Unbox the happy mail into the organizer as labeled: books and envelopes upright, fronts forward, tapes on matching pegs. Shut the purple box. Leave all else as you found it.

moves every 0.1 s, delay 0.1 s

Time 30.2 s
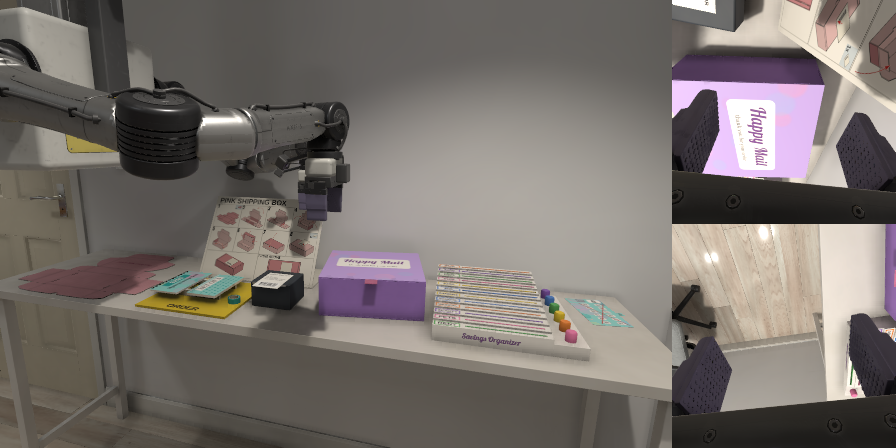C511 R493534446500600500528500596094e439496385 L480547550500600500528500596094e416515600

hold
R500497500 L500497500
R500491500e500491500 L500490500e500491500
R500482500e500482500 L500482500e500482500
R501476500e500477500 L501476500e500477500
R500474500e500477500 L500475500e501477500
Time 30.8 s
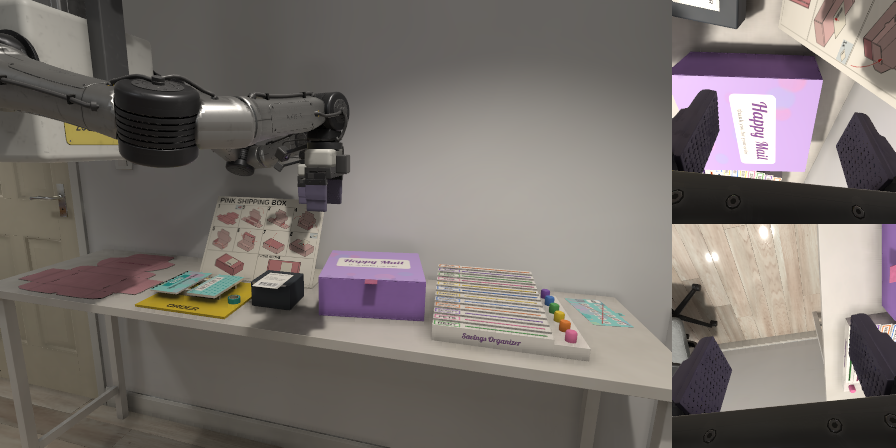C511 R493527446500600500528500596094e439489385 L480539550500600500528500596094e416509600

R500476500e500477500 L500476500e501477500
R500480500e500479500 L500480500e500478500
R500487500e499483500 L500487500e498482499
hold
hold
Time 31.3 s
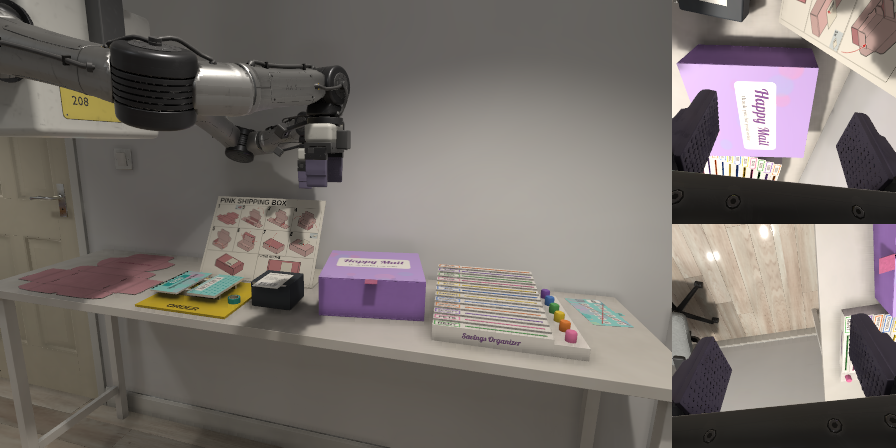C511 R493518446500600500528500596094e439480385 L480531550500600500528500596094e416499599

hold
hold
hold
R496499493500498500500 L503499476495500496460e507500498
R491498485500495500500 L505499452491501492460e514510489
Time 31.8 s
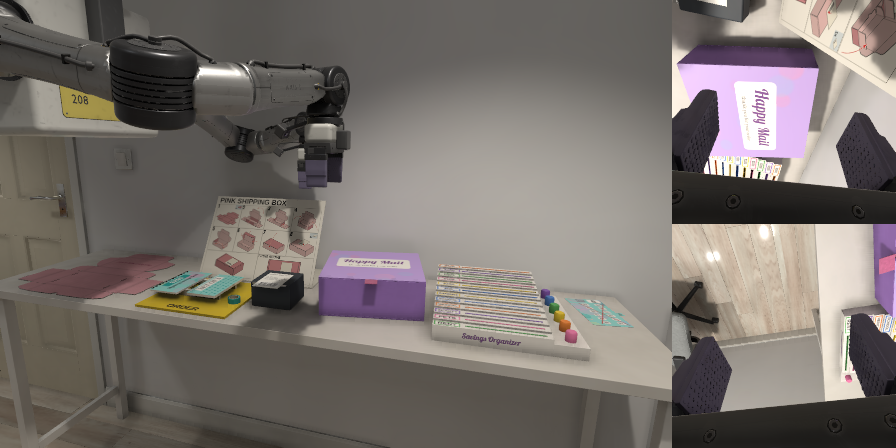C511 R492518446500600500527500596094e439480384 L480531547502600497528502596094e417500599

R484496471499491501500 L503501441490503491460e514523479
R477495461499487501500 L498503441491504490500e510530474
R473495453500485501500 L492507443494506490500
R472495451500485501500 L486511447497509490460
R472494451499484501500 L479514452501512489460
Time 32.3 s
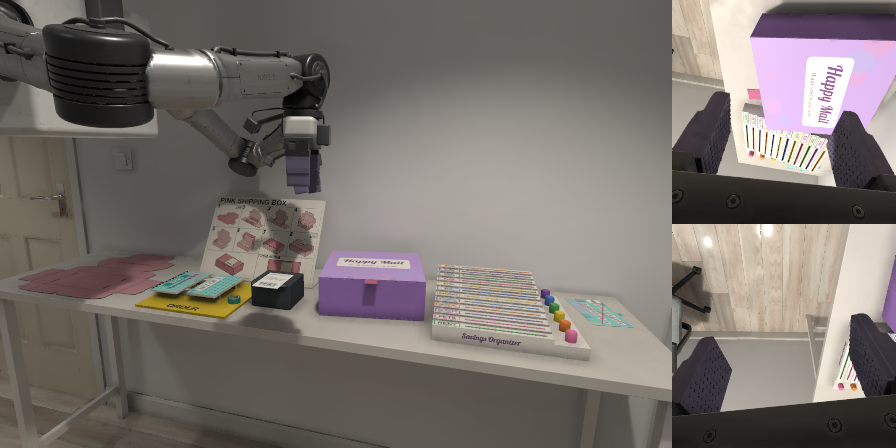C511 R480516425499600499504501600094e429480362 L478533516519597484539508592068e423513586

R472494452499484502500 L472517459504513490460
R471494451499484502500e468490457 L468520466507514491460
R471494451499484501500 L467521472509515491462
R472494451499484501500 L466521474510515491500
R472495451500485502500 L466521476510514492500
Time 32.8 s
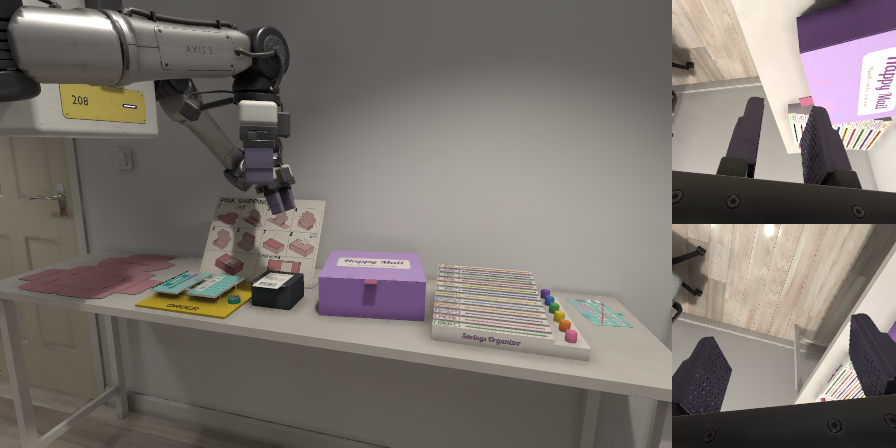C511 R465513398498600497474503596094e411476340 L461544498533594490561487578023e421523577

R472494451500485502500 L467521475509514492500
R472494451499484501500 L467521475509515492500
R472494452499484501500 L466520475510515492500
R472494451499484501500 L466520475510514491500e485521475
R472494451499484501500 L467520475509514491500e483520475
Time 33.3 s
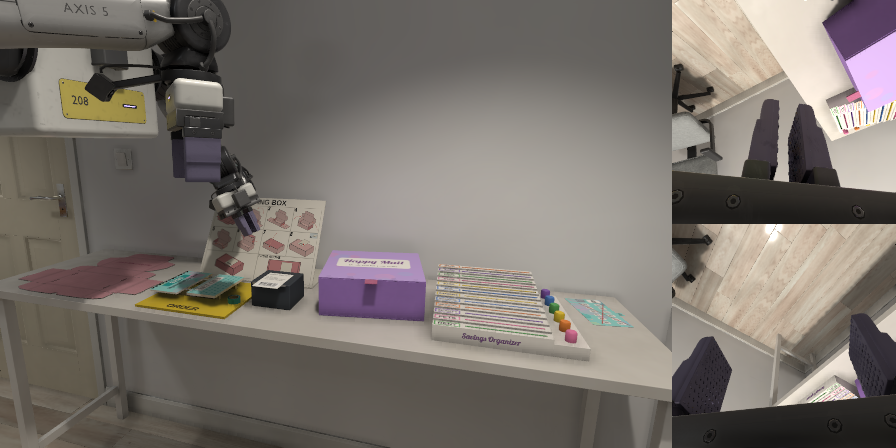C511 R449509372497600495447503585094e386471324 L443555484546589496575464555012e416534565

R471495451499485501500 L466521475509514492500e487517476
R472495452499485501500 L467520475509514492500
R473494451499484501500 L467520474510515491500
R472494451499484501500 L467520474510515491500
R472494451499484502500 L467520474509515492500
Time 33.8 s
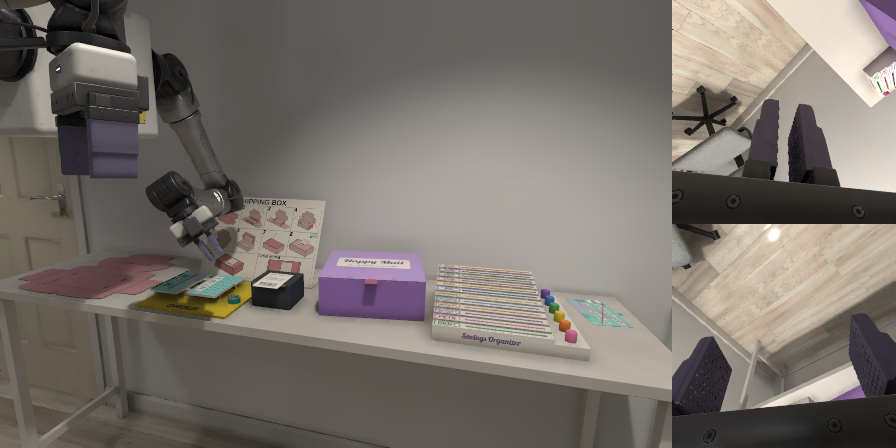C511 R434506345498600493424503565094e360465317 L425566470559581497579444525012e410542552

R472494452499484502500 L467520474509514492500
R472494452499484501500 L467520474508514492500e477512476
R472494451499484501500 L468518476508514492500e465511481
R472495451499484501500 L471516480507512493500e464509485
R472495451500484501500 L481511486505508495500e477505490
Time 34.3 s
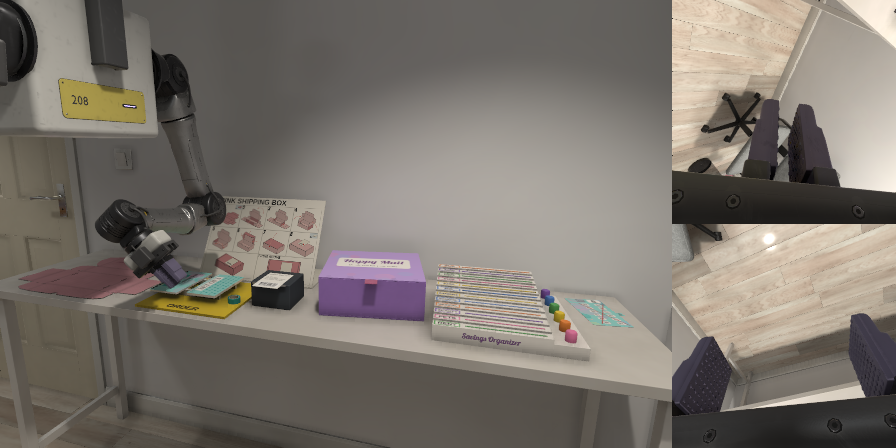C511 R419503319497600491408501540094e339458317 L408576457569572492572431496012e396548540

R473494452499484501500 L491506492503505498500
R475494456499485500500 L497502497
R478495462499487501500
R485497474499492501500
R492499486500496500500 L501500500
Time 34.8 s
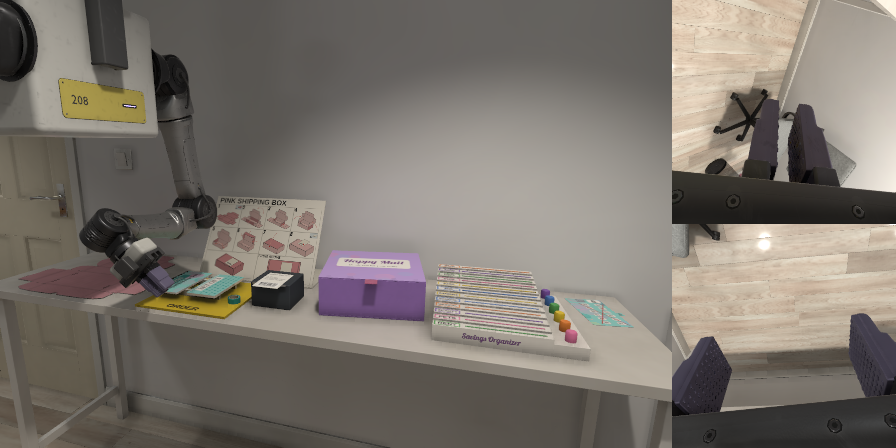C511 R406501297498599490401500517094e327454319 L405578455570571491570430491012e394548538

R497500495500498500500
hold
hold
hold
B502500503
B505500509
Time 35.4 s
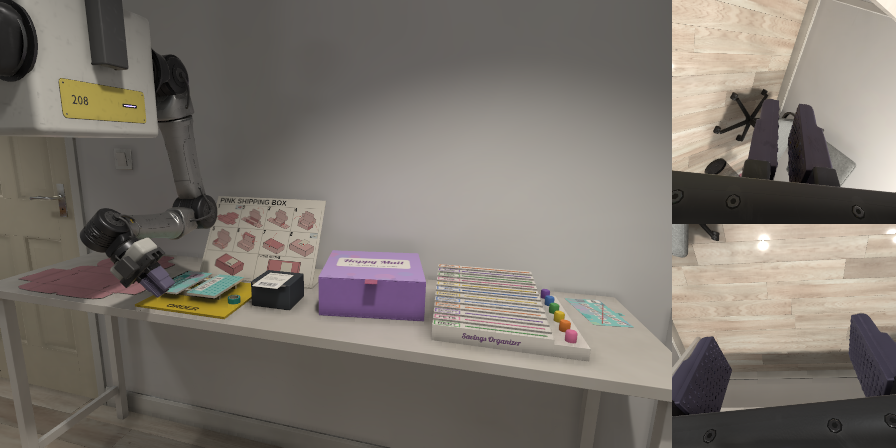C511 R406501296498599490401500515094e327454319 L405578455570571491570430491012e394548538

B508500517
B511500524
B515499530
B519499536
R501499499 B523499542
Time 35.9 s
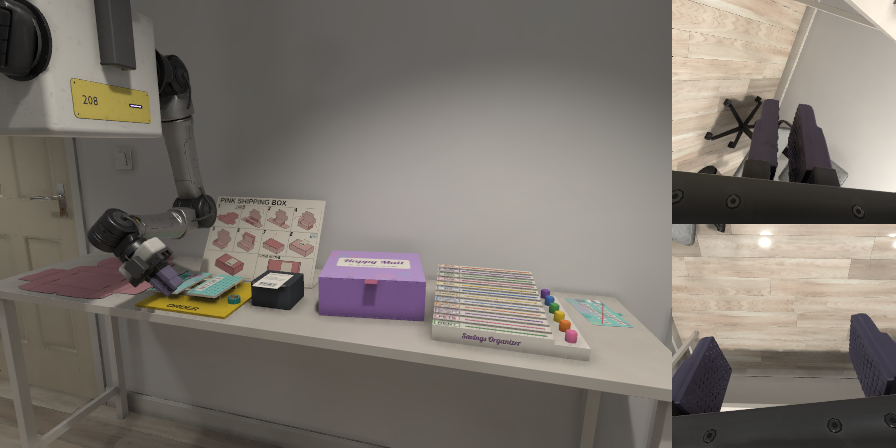C511 R425501299499599490400500507094e348454315 L412578457570571497571430497012e394548539

B527497548
B531495554
B534494559
B537492564
B540489568
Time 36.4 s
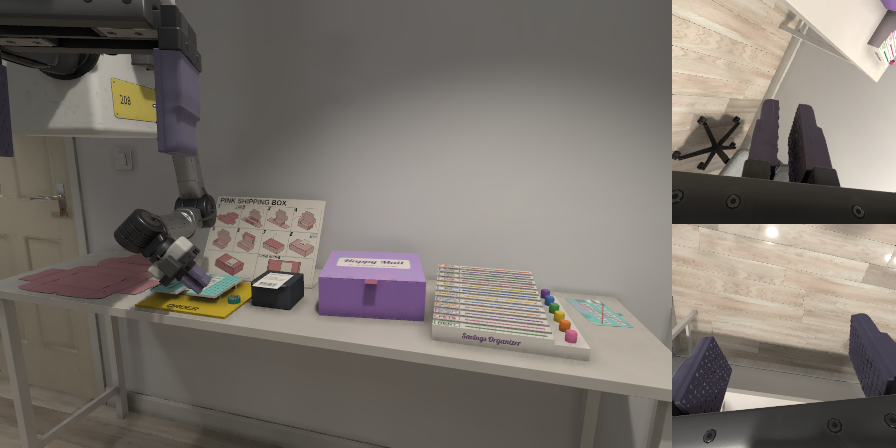C511 R473501310501599490401500487094e397454310 L429578462570571511570430511012e395548539

B543486573
B546482576
B547478579
B548475581
B548471582
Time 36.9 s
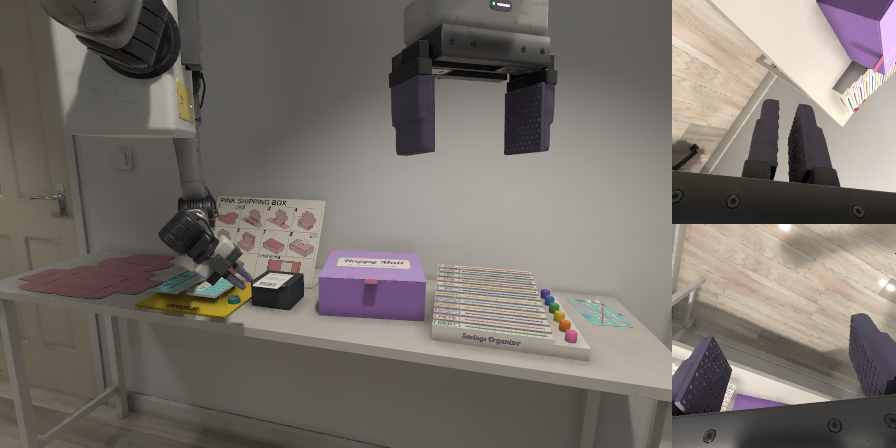C511 R537501334504599490408500460094e466454313 L452578468564571530564430530012e398548531

B548467584
B546464585
B544461586
B541458585
B537456583
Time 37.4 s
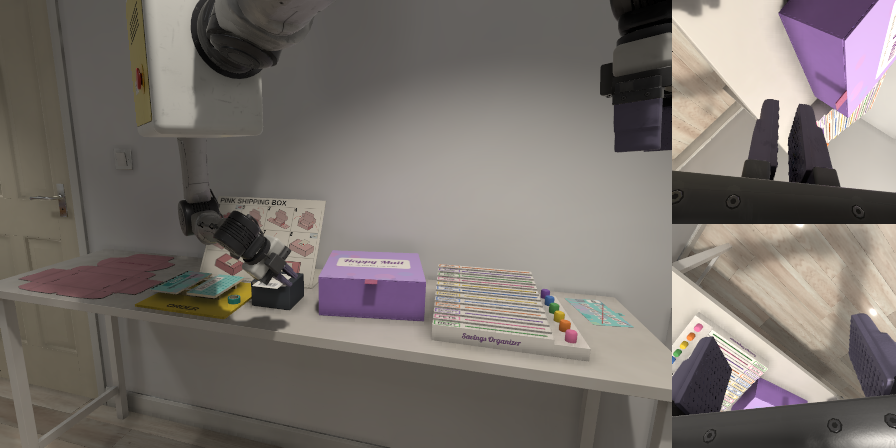C511 R599501373507599492426500433094e538454329 L475578473551571548552430549012e405548515

B533456582
B530456581
B525456578
B521457575
B517459571
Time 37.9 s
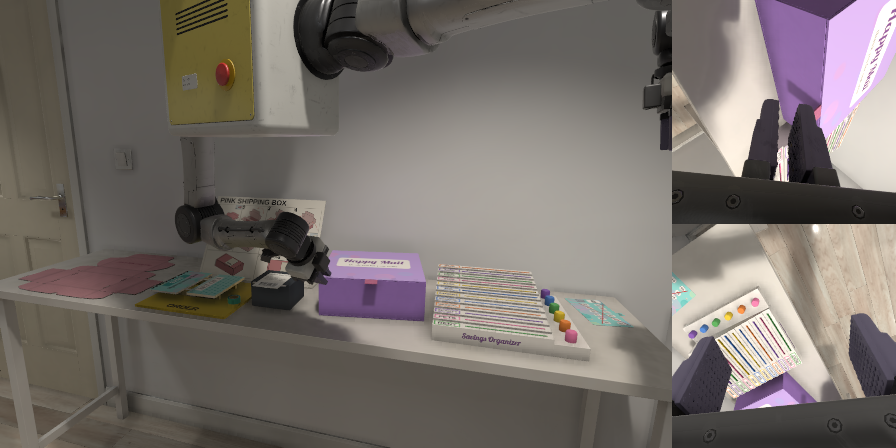C511 R641500417509599495449500414094e595454356 L493578476534571561535430562012e413548494

B514461567
B511465562
B508468558
B505471553
B504475547
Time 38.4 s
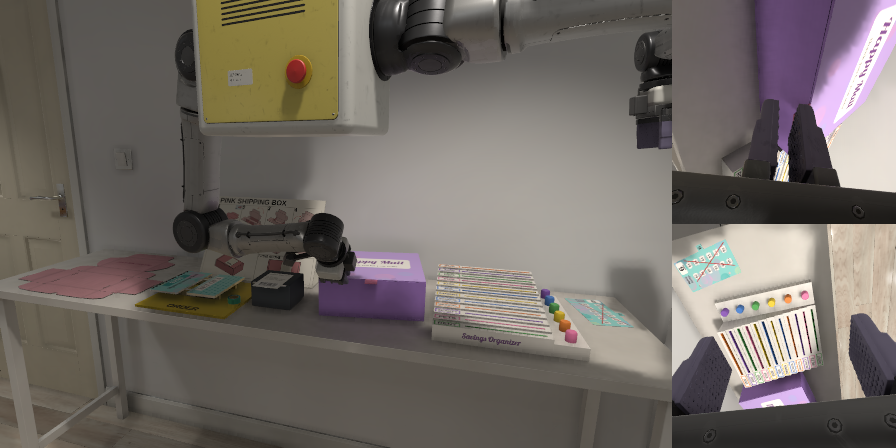C511 R660501454510599497471500404094e628454382 L503578476519571568519430569012e420548475

B503479540
B501482534
B500486528
B501489521
B501493515
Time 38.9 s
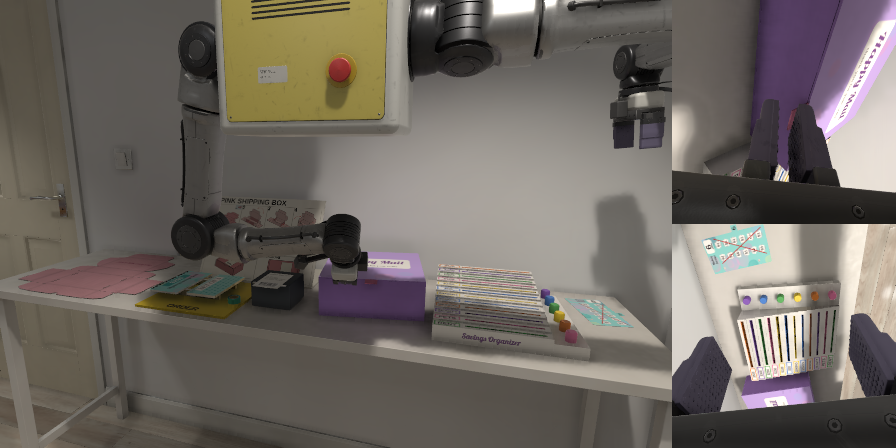C511 R665501474510599498484500401094e642454397 L506578475509571570509430570012e424548464

B500496508
hold
hold
hold
hold
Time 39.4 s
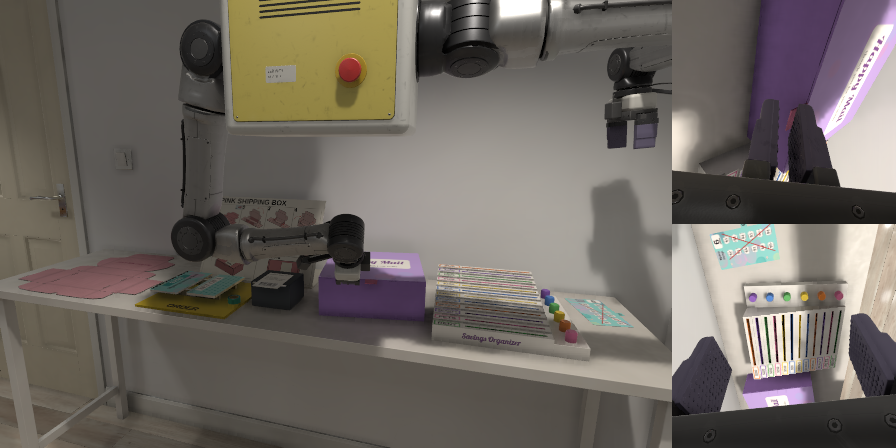C511 R666501478510599499486500401094e643454399 L507578475508571570508430571012e424548463

L505505503
L512511506
L523521511500501500500
L530529515500502500500
L526530519
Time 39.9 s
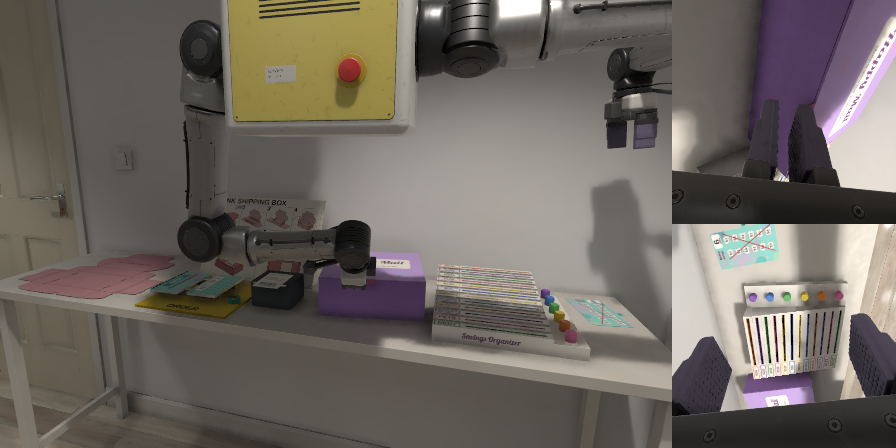C511 R666501478510599498486500401094e643454399 L514584479508571570509429570012e432549464

L518524519
L509506514
L503486509
L501466506e498498511
L500452508
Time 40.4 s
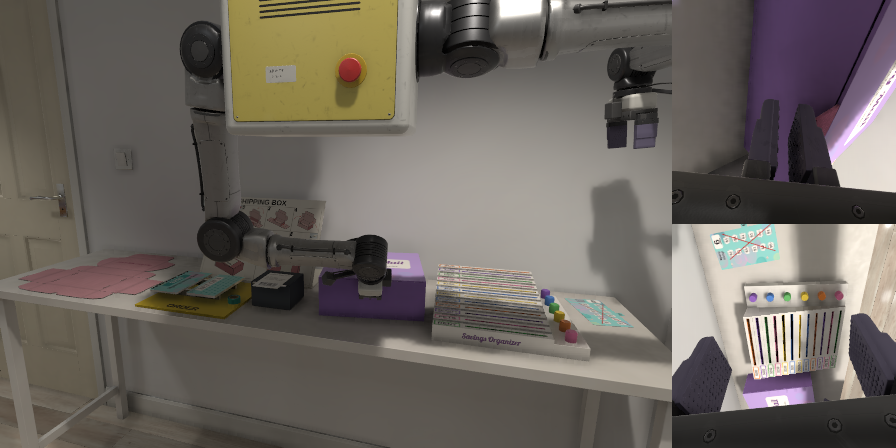C511 R666501478510599498486500401094e643454399 L521588486509571570509430570012e436549468

L502445513
L502445516e506499506
L503446520502500500500e509502494
L503447524503500500500e512503483
L504450528504500500500e516503480
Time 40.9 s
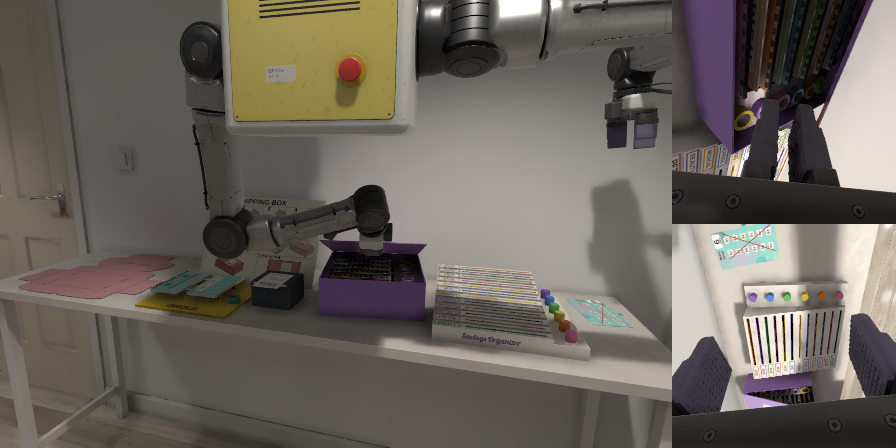C511 R666501478510599499486500401094e643454399 L522559494510570571510429570012e440549468

L504452532505500499500e521502481
L505455537506500499500e526501483
L505458540506500499500e527498496
L505462543506499499500
L506465546506500499500
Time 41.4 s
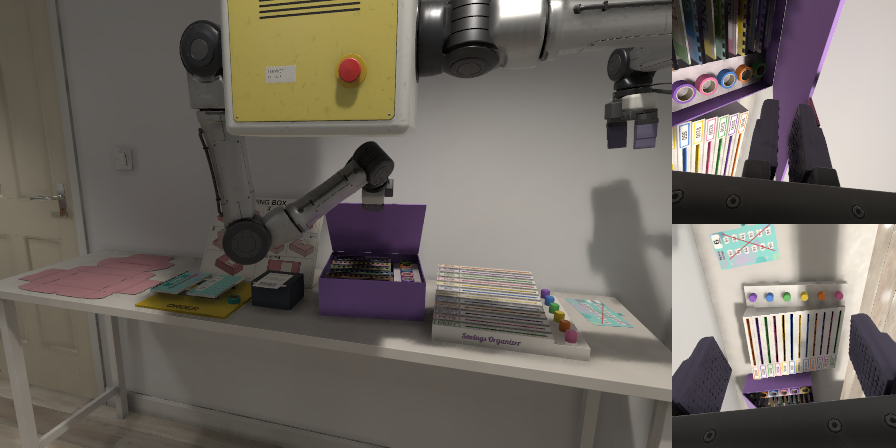C511 R666501478510599499486500401094e643454399 L524535513511564576508423563012e453548465

L506470549506500500500
L507474551506500500500
L507478553506500499500
L507482554505500499500
L507488554504500499500
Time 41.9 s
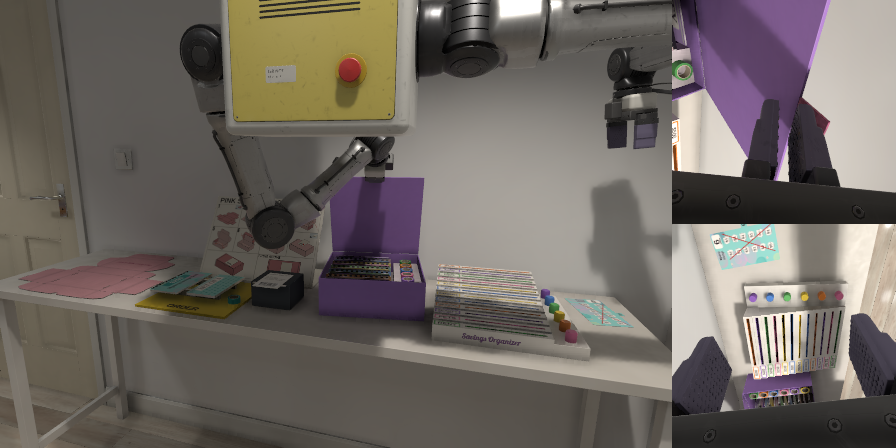C511 R666501478510599499486500401094e643454399 L528521540511555583508417555012e460543484

L508492555
L507498555
L507502554
L506506548
L505508540
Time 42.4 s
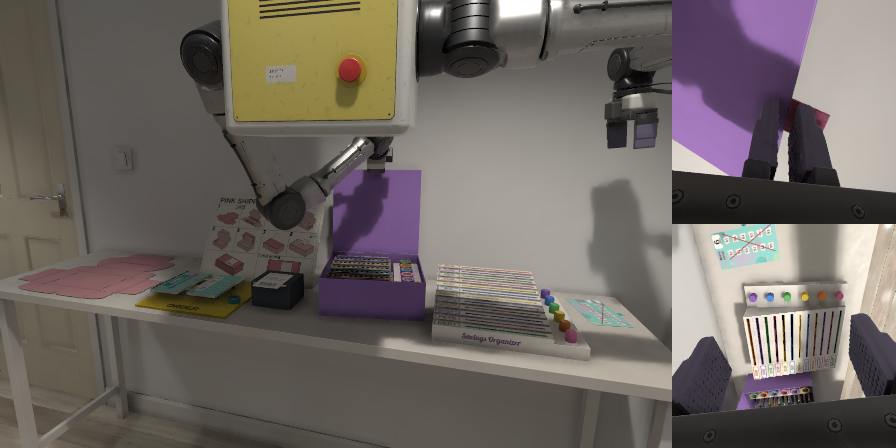C511 R666501478510599499486500401094e643454399 L532518570511553584507415553012e464534499

L504508529
L503506520
L502505510
hold
hold
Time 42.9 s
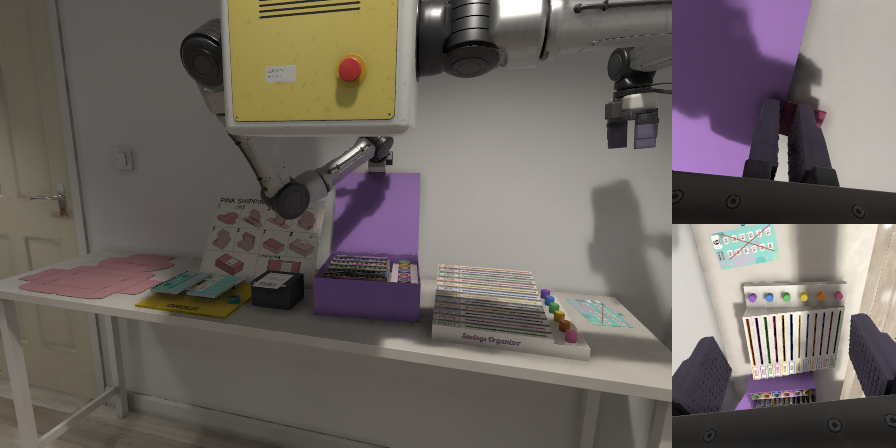C511 R666501478510599498486500401094e643454399 L534521581512553584507415553011e465531504

hold
hold
R493504502500502500460 L497496496500499500540
R485509503501506500460 L495492487500499500540
R472517505501510501460 L487491474497500499540
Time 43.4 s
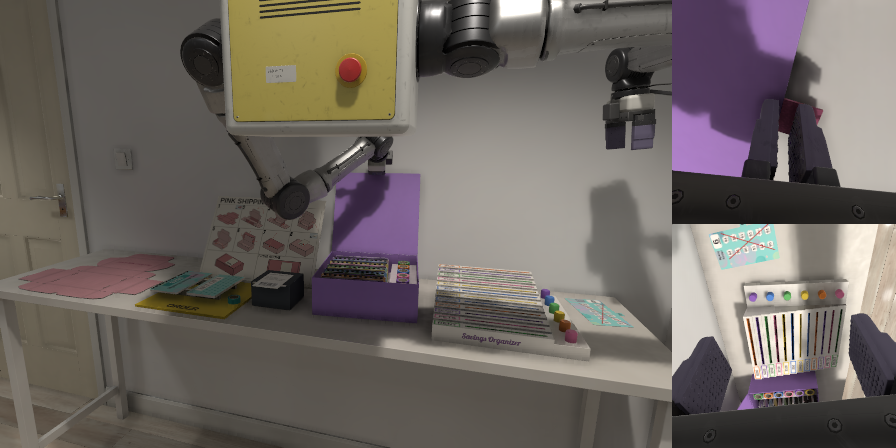C511 R663502479510599499482501402094e643454399 L533519579512553584507415553012e465532503

R461523506501515502500 L478493462494501498540
R454527507502517502500 L466502462490501498540
R452528508502518501500 L458512467486501497540
R451529508502518502500 L453517470484501496540
R451528508502518502500 L452518471484501496540
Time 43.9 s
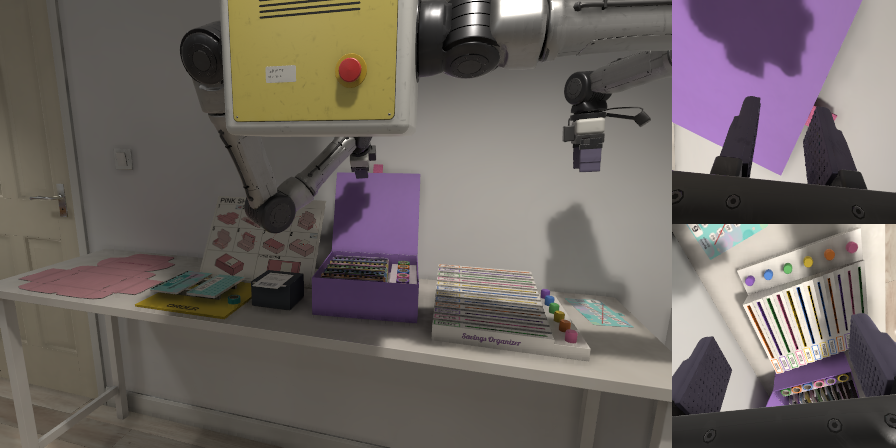C511 R639516482507600499453503412092e644457403 L514521561517568571504427568046e453541492

R451528508502518502460 L452519471484502496540
R452528508502519502460 L452519471484502496540
R452528508501519502500 L452519471483501496540
R452528508501518501500 L453519471483501496539
R451528509502518501500 L453519471484502496500
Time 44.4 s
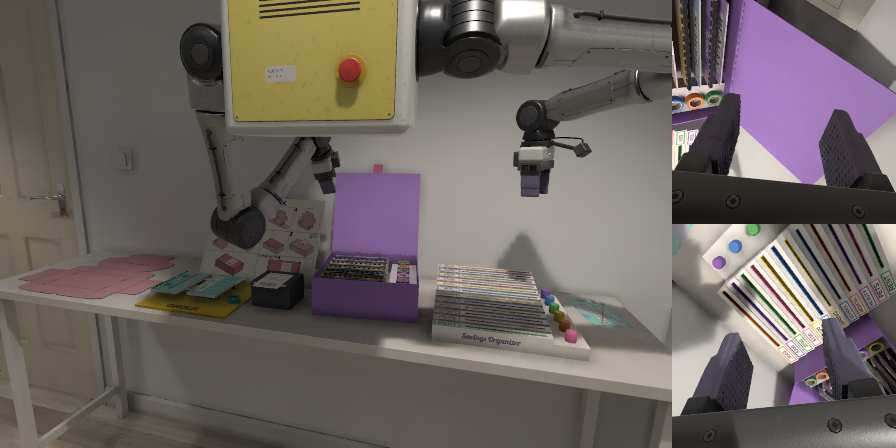C511 R613532487505600500426504433047e646466416 L489531546525584548501450587072e437547479

R451528509502519502500e498523534 L452518470484502496500
R451528508502519502500 L452518470483502496500e462501472
R453527508502518501500 L453517471484501496500e446493478
R451529508502518502500 L452517471484501496500e431485480
R451529508502519502500 L452517471484502496500e425477480
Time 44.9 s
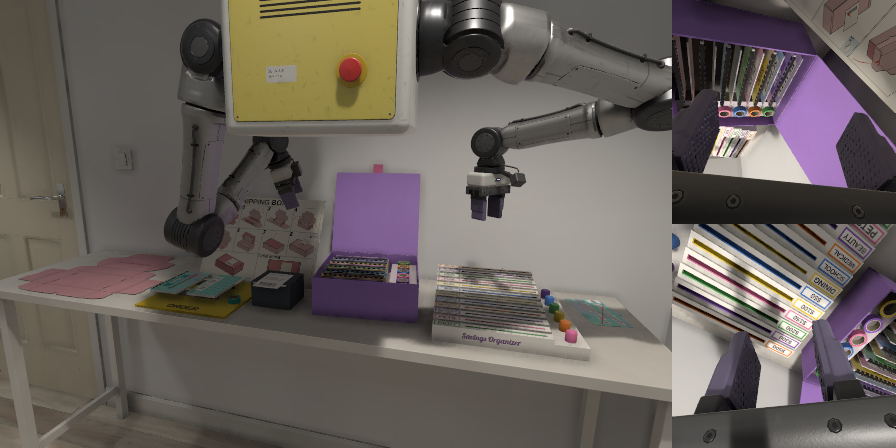C511 R586547491502600503408503462043e642481435 L463540530533592521501477597093e410545465

R452528508501519501500 L455516473485502496500e427469479
R452528508501518501500 L459514475486502496500e432463480
R452528509502518502500 L469510481489501497500e449467486
R453529508502518502500 L480506488493500498500e472480490
R456531508502518501500 L492503494496500499500
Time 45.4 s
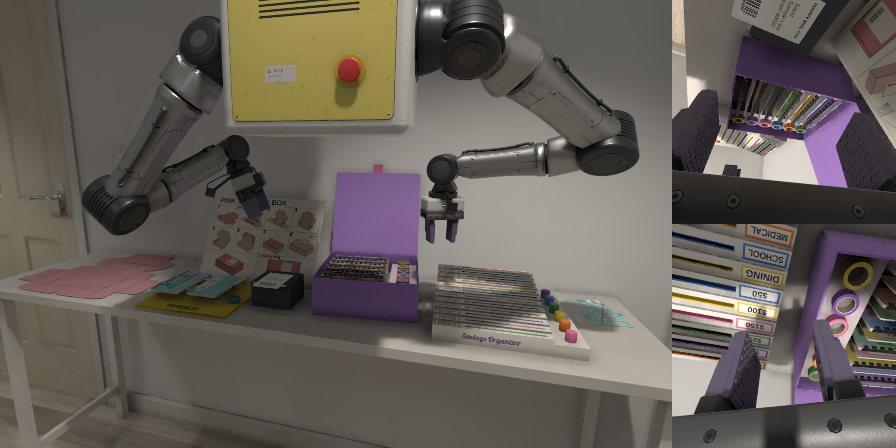C511 R560563496501600505400501495043e629502451 L445547518539592500503499600093e381529456

R460535507502516501500
R471537505501511501500
R484535503501506500500
R494526501
R499516500 L500500500
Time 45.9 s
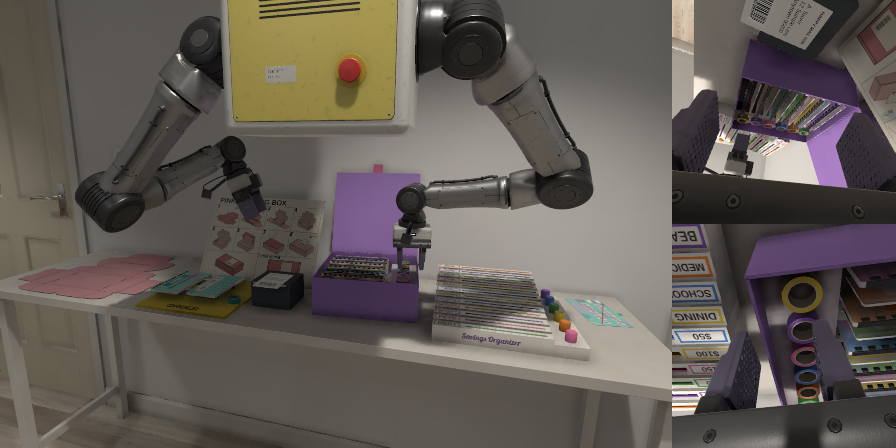C511 R547581498501600507401501513043e616517455 L444547518539592499503500600093e380529455

R501508500
hold
hold
R500500500
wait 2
R493500497500503501500
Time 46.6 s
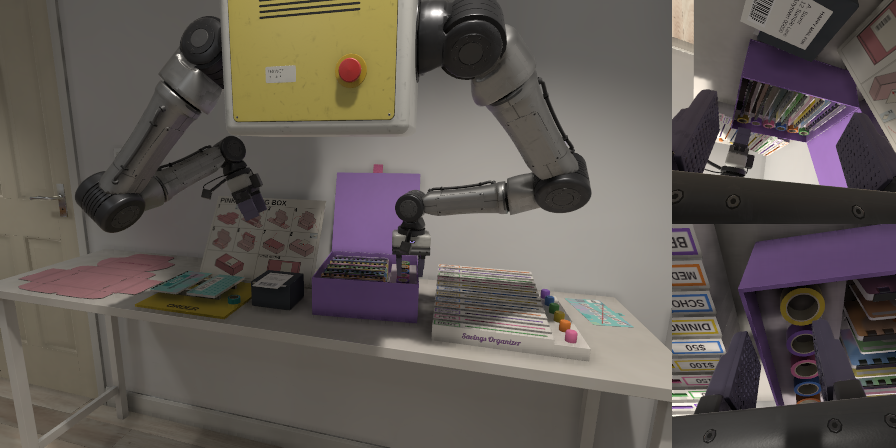C511 R547583498501600507401500513043e615518455 L444547518539592499503500600093e380529455

R487502494500505501500
R487512494500504500500
R493521496500503500500
R497521498
R499515499
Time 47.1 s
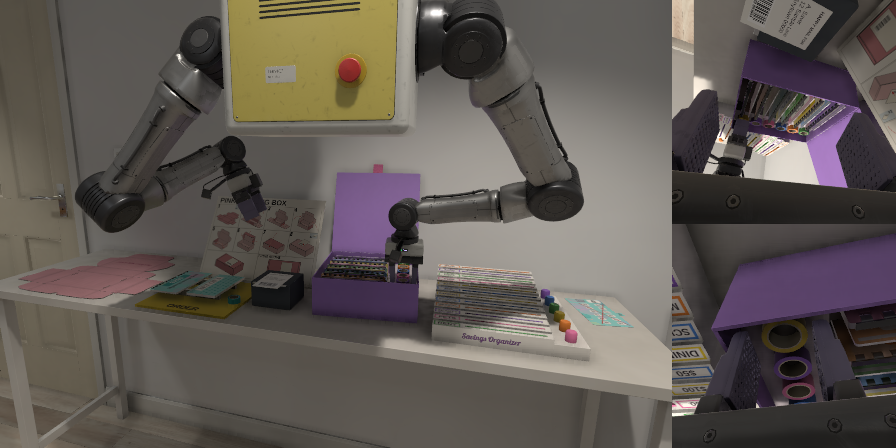C511 R542590496501600507402499519043e611523454 L444547518539592499503500600093e380529455

R500508500
hold
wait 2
R501500500500500500487
hold
hold
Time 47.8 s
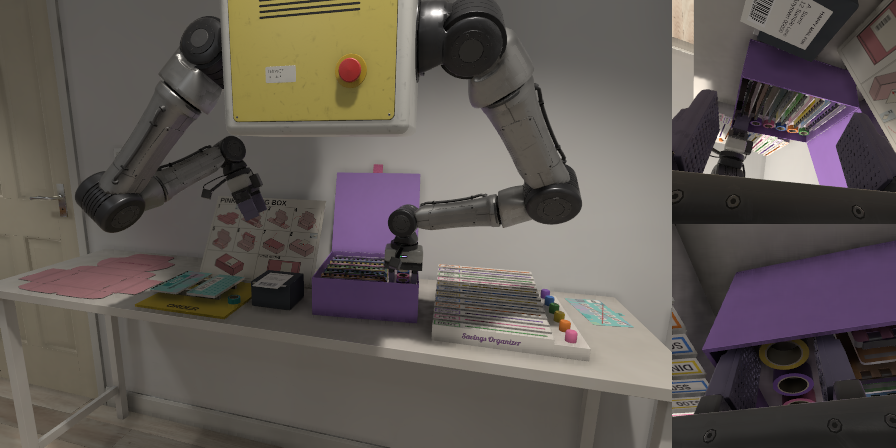C511 R542592496501600507402499519043e610524453 L444547518539592499503500600093e380529455

hold
hold
hold
R500496500500500500494
R500489501
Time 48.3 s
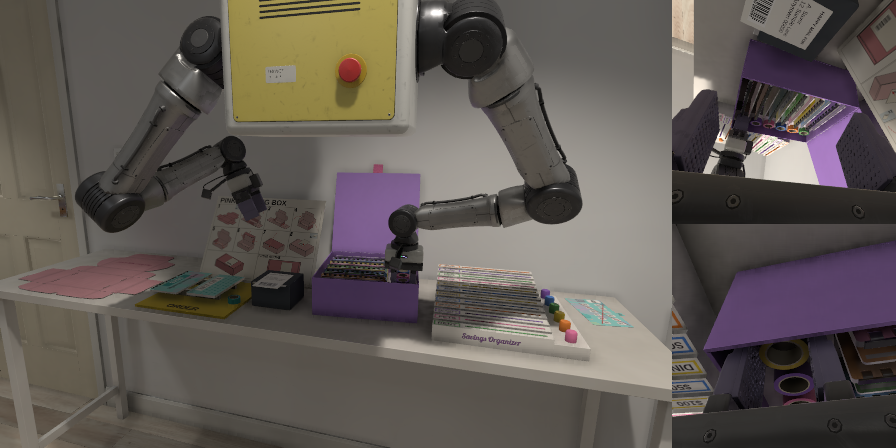C511 R542591496501600507402499519035e610523453 L444547518539592499503500600093e380529455

R504479500e509490503
R513469497
R527474493500501500500
R543490490
R552502487500502500500
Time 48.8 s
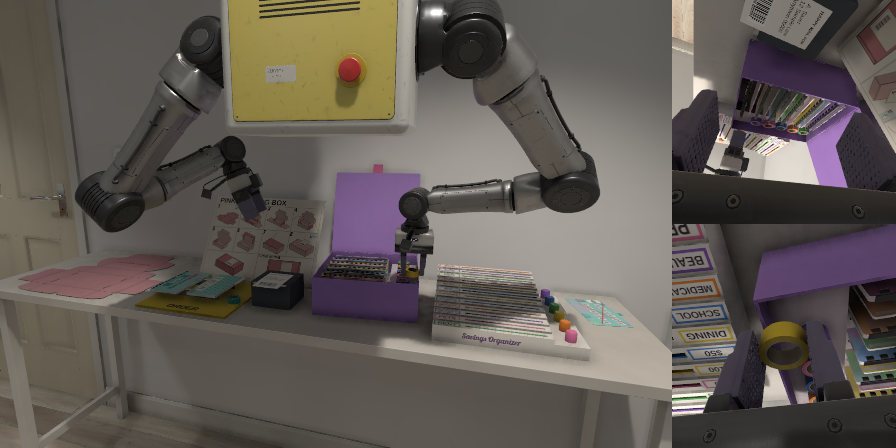C511 R553580493501600507402499520035e621515449 L444547518539592499503500600093e380529455

R556505486
R555505487500502499500e528471472
R555505488500502499500
R555506488500502500500
R555506487500502500500
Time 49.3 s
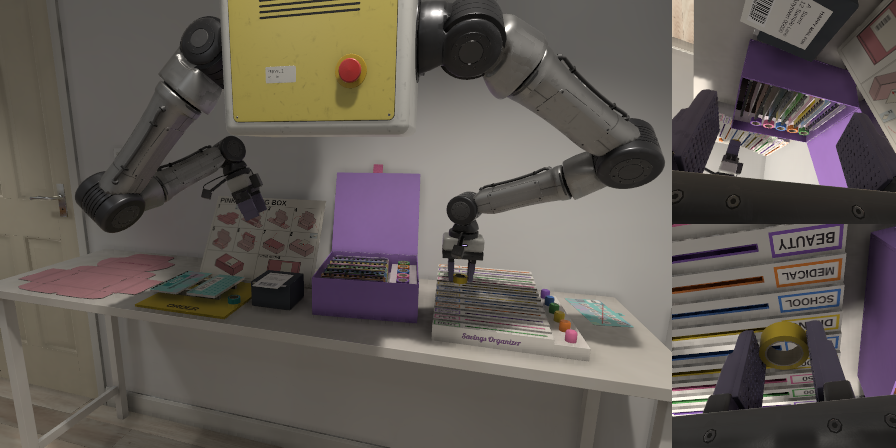C511 R583583486501600507403500524035e635500432 L444547518539592499503500600093e380529455

R555505487500502500500
R555505487
R555505487500502500500
R554505487
R554505487500502500500
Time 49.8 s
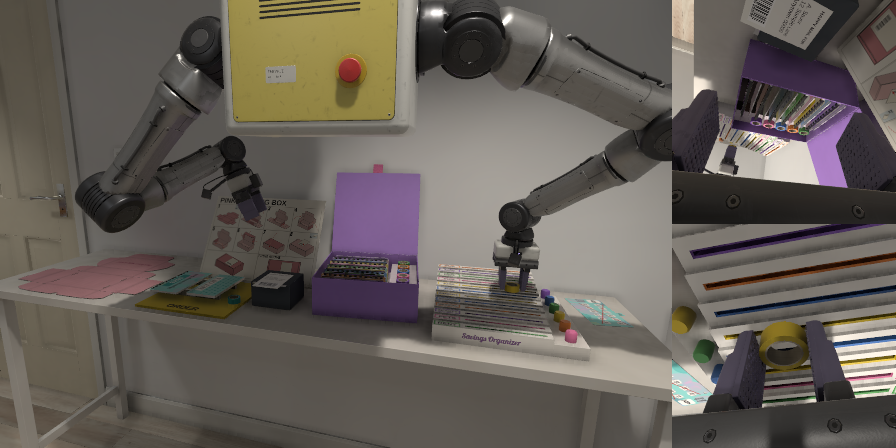C511 R613586479501600507404500527035e641488420 L444547518539592499503500600093e380529455

R555505487
R547509489500501500500e503490496
R534518492500501499500
R519520497500501499500
R507516498
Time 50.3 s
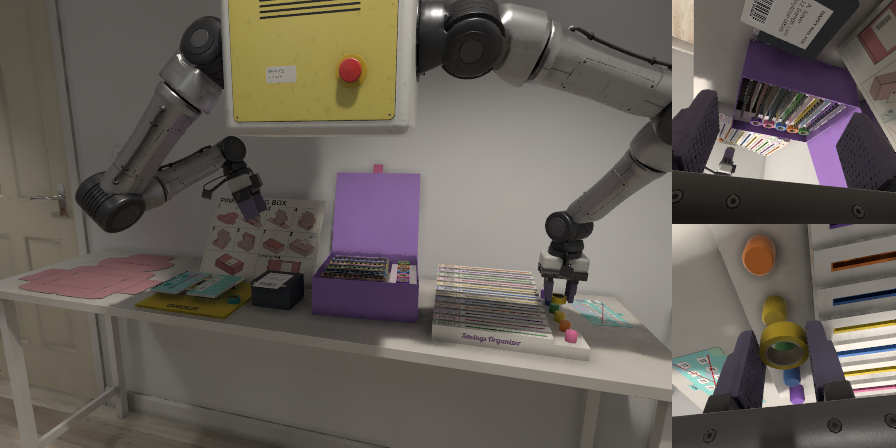C511 R634593474502600507404500529035e642485418 L444547518539592499503500600093e380529455

R502509499
R500505500
hold
hold
hold
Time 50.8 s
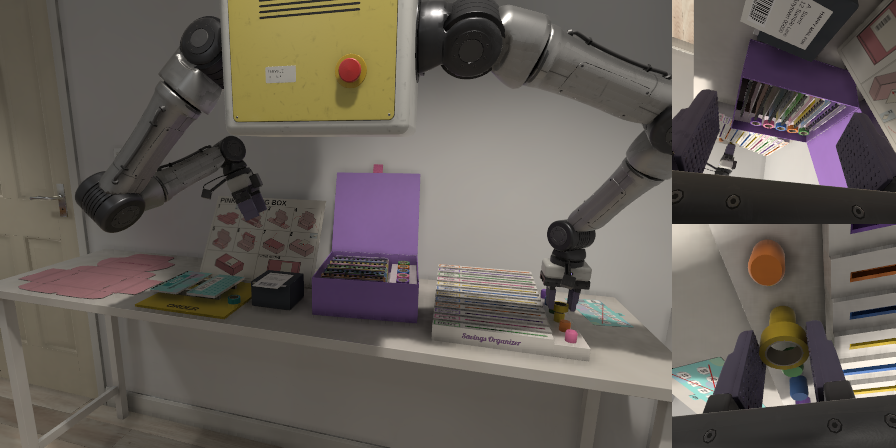C511 R635596474502600507404500529035e641487419 L444547518539592499503500600093e380529455

R500504499
R500509499
R500514500
R500517500
R500513500
R500507499
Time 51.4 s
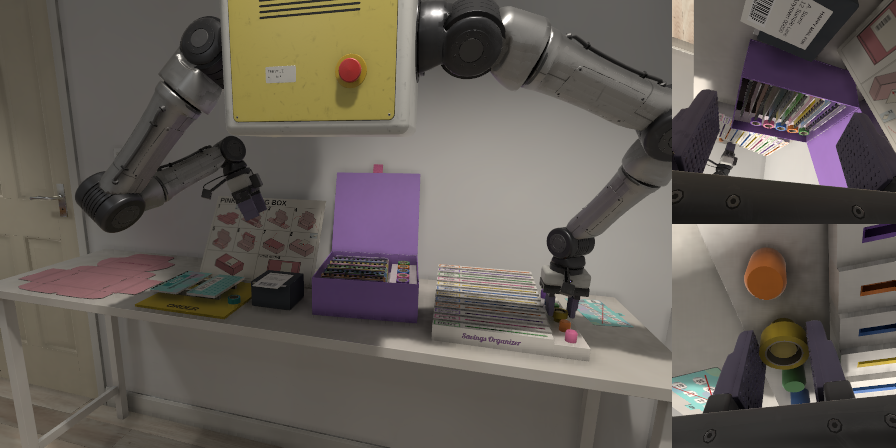C511 R635602474502600507404500529035e640491421 L444547518539592499503500600093e380529455

hold
hold
hold
R500500501500500500510
R500500501500500500508
hold
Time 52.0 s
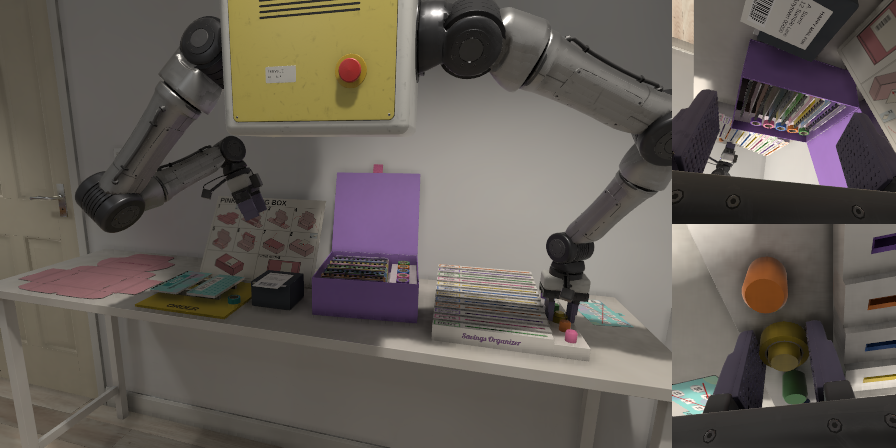C511 R635603474502600507404500529035e639492422 L444547518539592499503500600093e380529455

hold
hold
hold
R500496500
R500488500
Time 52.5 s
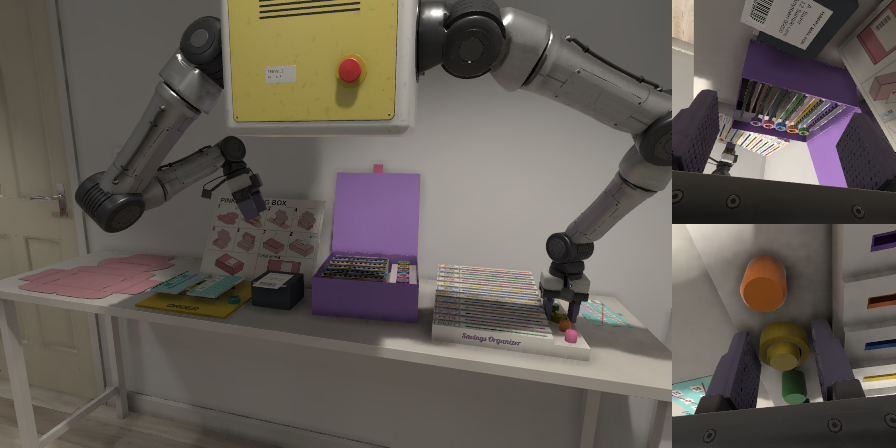C511 R635603474502600507404500529043e640491422 L444547518539592499503500600093e380529455

R500475500
R500461500
R494453502
R485451505
R471459510500499501500
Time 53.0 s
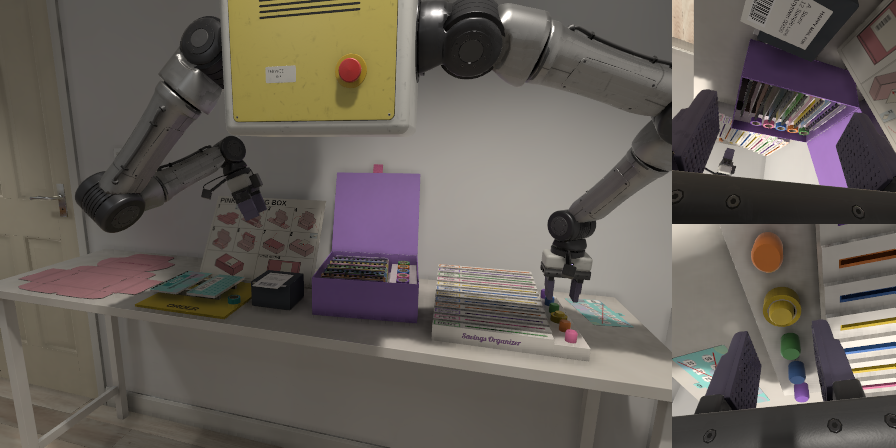C511 R633585475502600507404500529043e643479415 L444547518539592499503500600093e380529455

R458473515500498501500
R449488518500498500500
R446497519e496519523
R446500519500498500500
R447500520
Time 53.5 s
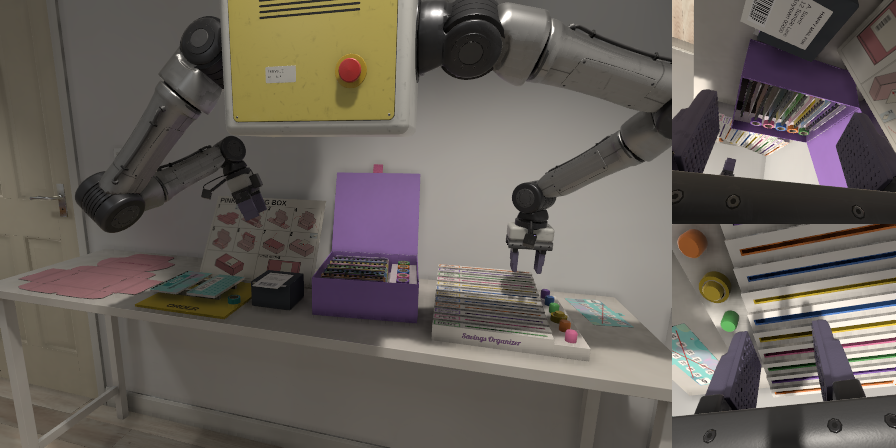C511 R609575483502600507404500527043e642485423 L444547518539592499503500600093e380529455

R446501519500498501500
R446501518
R446501518500498500500
R447501519
R447500519500498500500e476527537
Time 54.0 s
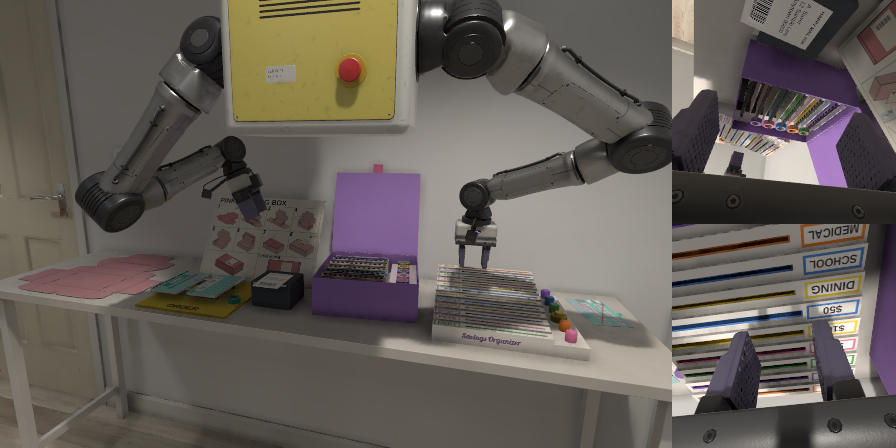C511 R580575493502600507403500523043e633501439 L444547518539592499503500600093e380529455

R447500519500498500500e474525538
R447501519500498500500e470525537
R446501519e466525536
R453506516500499500500e468522530
R466515511500499500500
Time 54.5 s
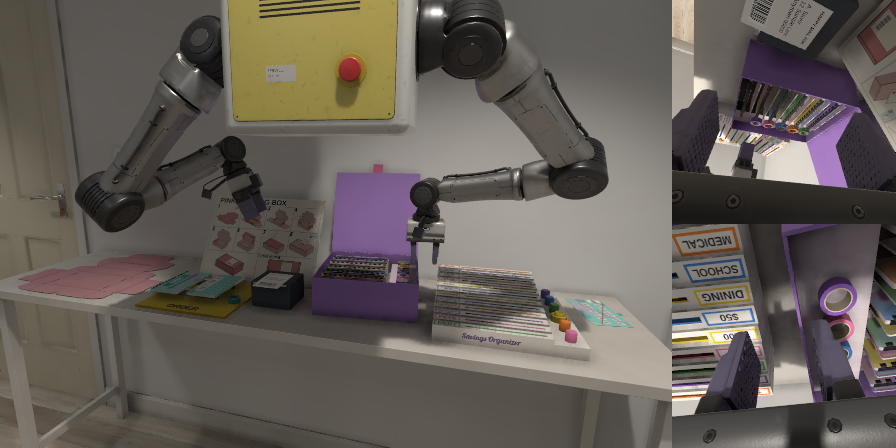C511 R551575504501600507402500521043e617514459 L444547518539592499503500600093e380529455

R481519506
R492515502
R499509501
R501504500
hold
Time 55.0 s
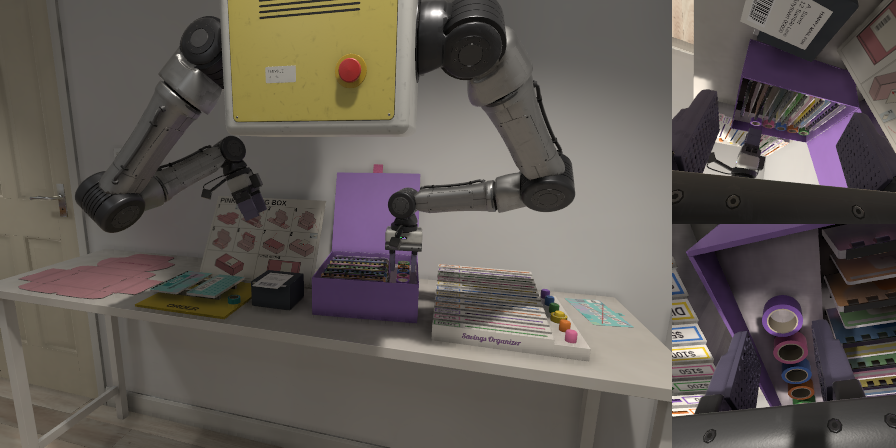C511 R544583506502600507402500520043e611519461 L444547518539592499503500600093e380529455

R500500500
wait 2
R500507500500499500500
R501515501
R500520500
R500520500
